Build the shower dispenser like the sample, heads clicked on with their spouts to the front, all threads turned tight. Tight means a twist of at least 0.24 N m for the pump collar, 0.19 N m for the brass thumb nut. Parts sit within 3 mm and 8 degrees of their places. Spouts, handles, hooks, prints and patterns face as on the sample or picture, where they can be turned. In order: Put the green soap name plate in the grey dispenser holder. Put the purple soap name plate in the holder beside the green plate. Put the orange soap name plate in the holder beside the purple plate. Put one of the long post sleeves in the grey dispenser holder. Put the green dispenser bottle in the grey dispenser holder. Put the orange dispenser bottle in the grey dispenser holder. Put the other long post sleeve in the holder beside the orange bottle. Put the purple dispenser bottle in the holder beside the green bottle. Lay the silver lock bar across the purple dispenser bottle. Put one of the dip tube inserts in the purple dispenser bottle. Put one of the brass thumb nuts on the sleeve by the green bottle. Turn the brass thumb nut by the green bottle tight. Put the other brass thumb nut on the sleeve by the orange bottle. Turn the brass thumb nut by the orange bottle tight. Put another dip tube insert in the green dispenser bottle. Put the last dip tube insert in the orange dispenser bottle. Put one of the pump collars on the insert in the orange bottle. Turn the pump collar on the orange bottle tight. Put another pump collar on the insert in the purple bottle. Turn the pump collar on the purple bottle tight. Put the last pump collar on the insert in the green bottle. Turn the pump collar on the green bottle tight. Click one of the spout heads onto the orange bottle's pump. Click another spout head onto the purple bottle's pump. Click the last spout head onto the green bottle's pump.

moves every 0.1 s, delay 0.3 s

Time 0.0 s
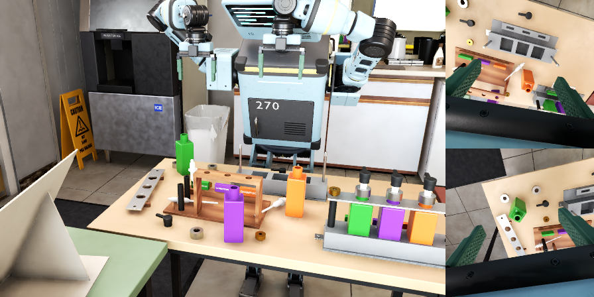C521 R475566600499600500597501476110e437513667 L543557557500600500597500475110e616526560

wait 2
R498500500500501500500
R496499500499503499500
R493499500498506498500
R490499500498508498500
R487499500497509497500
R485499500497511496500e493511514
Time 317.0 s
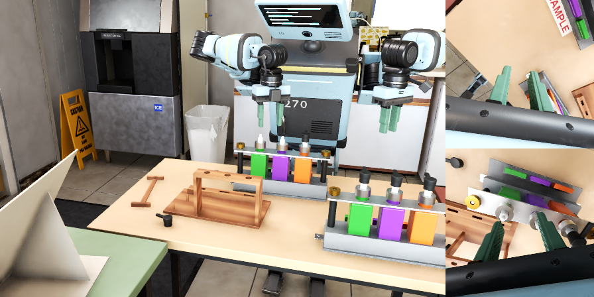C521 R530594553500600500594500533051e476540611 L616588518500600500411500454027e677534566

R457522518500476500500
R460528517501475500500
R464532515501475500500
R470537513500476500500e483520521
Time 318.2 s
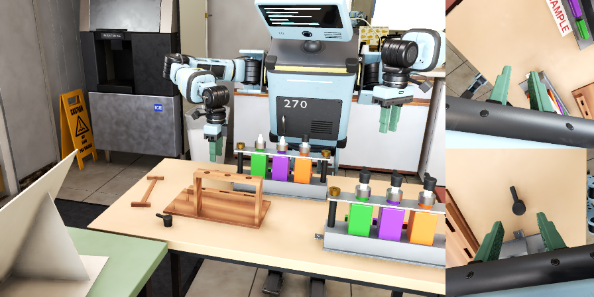C521 R492631570500600500530500595051e453561634 L616588518500600500411500454027e677534566

R500501500
R500500500
hold
hold
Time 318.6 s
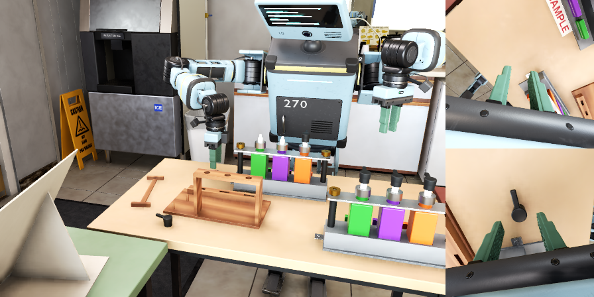C521 R492635570500600500527500596051e453563634 L616588518500600500411500454027e677534566

R500504500
R500508500500499500500
R499514500
R499519500
R500519500
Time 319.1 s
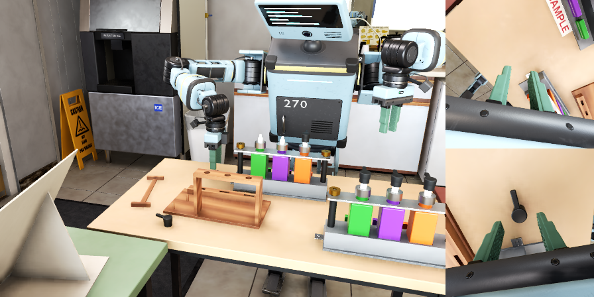C521 R492636570500600500526500596051e453564634 L616588518500600500411500454027e677534566

R500515500
R500510500
R500507500
R500504500e501498498
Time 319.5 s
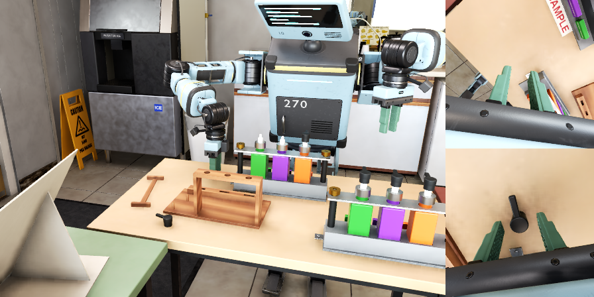C521 R492644570500600500526500597051e453567633 L616588518500600500411500454027e677534566

hold
hold
hold
R500500500500500500460
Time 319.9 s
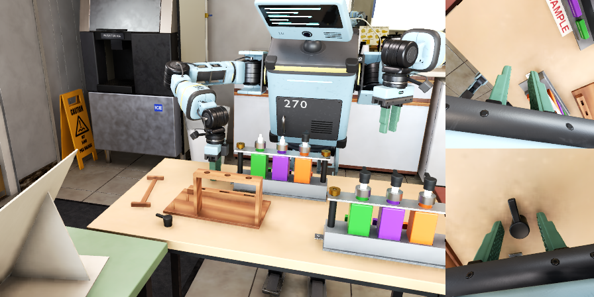C521 R492646570500600500526500597051e454567632 L616588518500600500411500454027e677534566

R500500500500500500460
R500500500500500500460
R500500500500500500470
hold
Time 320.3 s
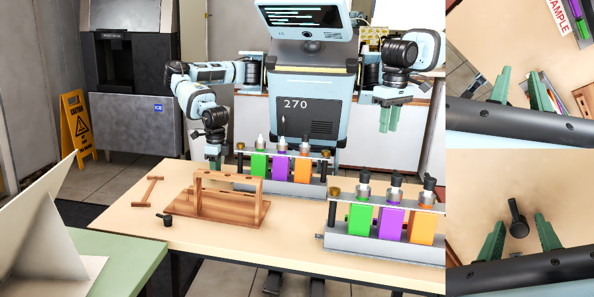C521 R492646570500600500526500597031e454567632 L616588518500600500411500454027e677534566

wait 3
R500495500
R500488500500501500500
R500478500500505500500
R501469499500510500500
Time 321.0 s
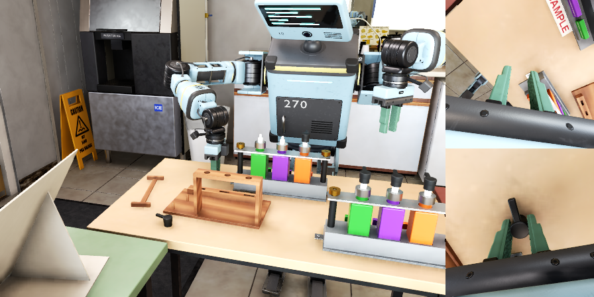C521 R492646570500600500526500597024e454567632 L616588518500600500411500454027e677534566

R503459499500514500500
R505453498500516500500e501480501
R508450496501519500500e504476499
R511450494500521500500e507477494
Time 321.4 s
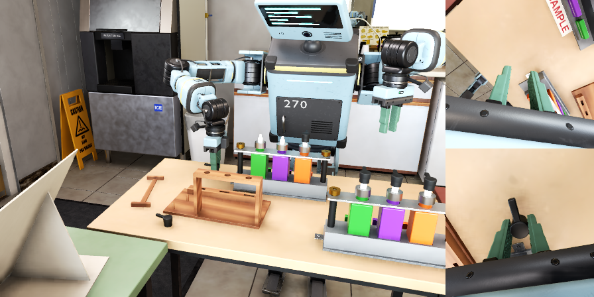C521 R492635570500600500536500593026e453562634 L616588518500600500411500454027e677534566

R515453493500523500500e509477492
R521453490500524500500
R527458487501526500500
R533464484501527500500
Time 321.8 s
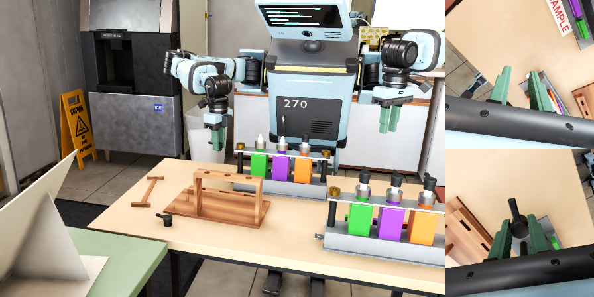C521 R496614568500600499562501579024e455552632 L616588518500600500411500454027e677534566

R538472482500527500500
R542480480500526500500e530481472
R545487478500526500500e534482471
R547492478499525500500
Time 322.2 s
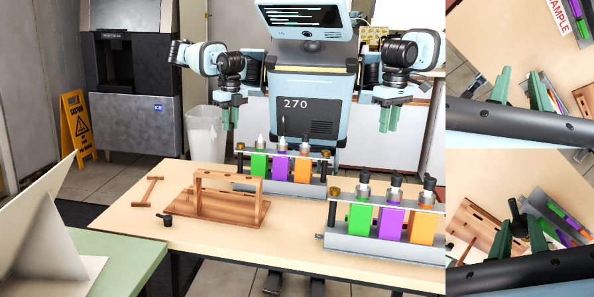C521 R508596562500600500587500549024e465543622 L616588518500600500411500454027e677534566

R546495479499525500500
R543498480500524499500
R537502482500522499500e533494480
R531506485499520500500e528497484
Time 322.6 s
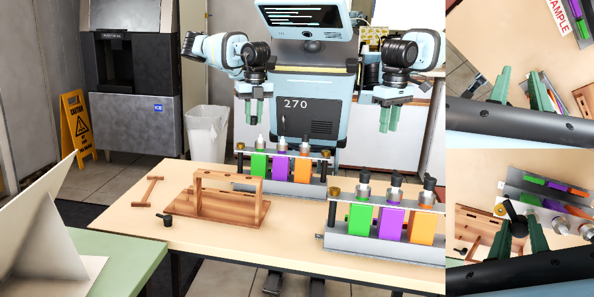C521 R528591553499600500599501513025e480537610 L616588518500600500411500454027e677534566

R522509489499516500500e520501488
R514513493500511500500
R506512497500507500500
R502509499
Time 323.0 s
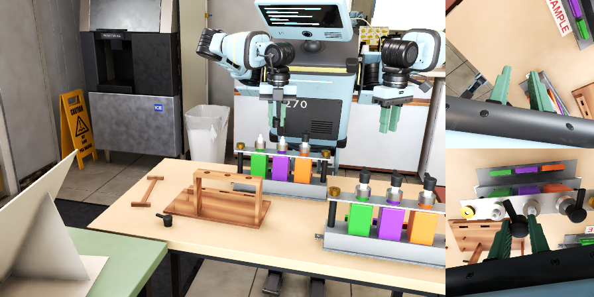C521 R543592546499600500598501481025e492536602 L616588518500600500411500454027e677534566

R500504500
hold
hold
R499501500500503500500
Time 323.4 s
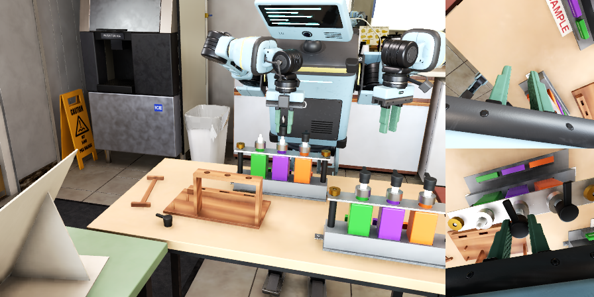C521 R546596544499600500596500473025e494538601 L616588518500600500411500454027e677534566

R499502500500507500500
R499503500500511500500
R500503501500511500500
R500504500500507500500
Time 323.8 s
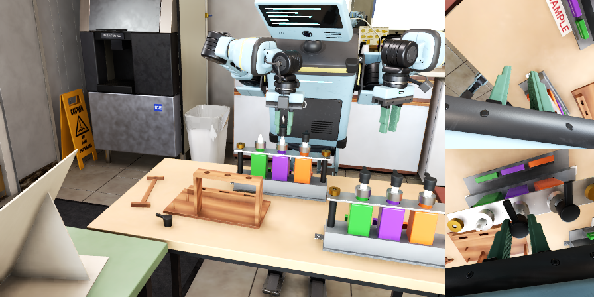C521 R545597544499600500595500468025e494538601 L616588518500600500411500454027e677534566

R500506500500503500500
R500507500
R500507500
R500507500
